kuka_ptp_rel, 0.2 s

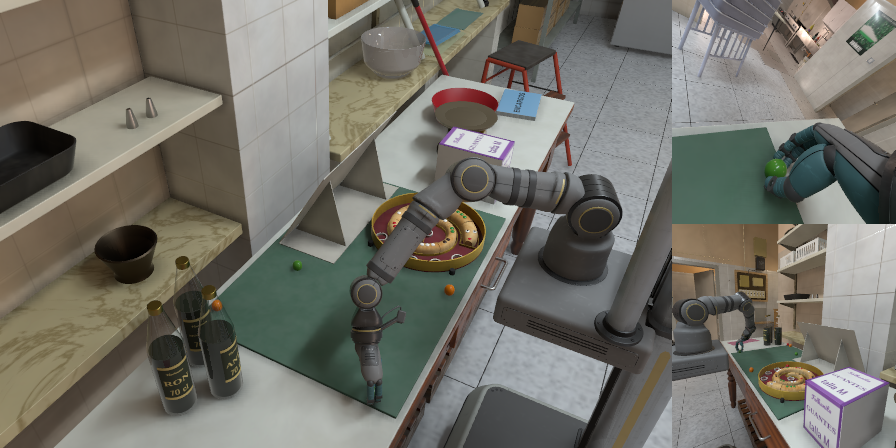R joints -20 73 38 72 1 38 -89, 343 422 24, -1 0 -100, -51 86 0, 20, tips 13 22 104, 20 55 105, 5 54 105. Torso joints 580. Base. Camera 39 1113 1045, 39 -69 -61, -87 -49 0

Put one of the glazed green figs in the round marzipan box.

PTP_REL {A1 0.16, A2 -1.36, A3 0.01, A4 0.87, A5 0.46, A6 0.29, A7 0.31}
GRIP(4.7)
SET_index({index_x 0.4, index_y -1.0, index_z -0.3})
